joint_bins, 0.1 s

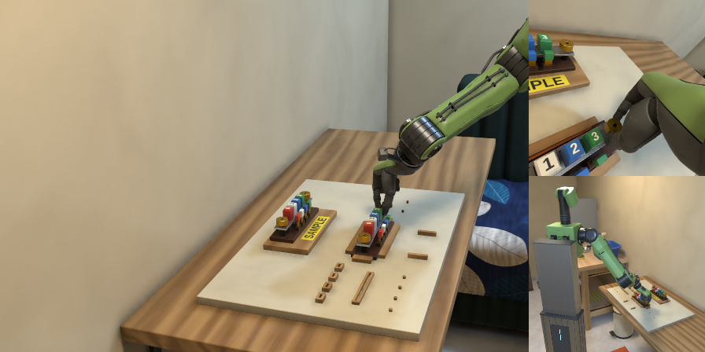R joints -23 41 96 -81 120, 270 -512 889, 11 -7 -99, -24 -97 4, 11, tips 15 29 124, 15 65 125, 7 44 64, -10 43 57. Torso joints 886. Base. Camera 1132 646 1491, -42 -84 -34, -89 46 -5

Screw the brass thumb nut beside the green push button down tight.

118 135 130 150 106 40 128 127 128 128 129 128 128 128 128 128 128 128 128 128 128 128
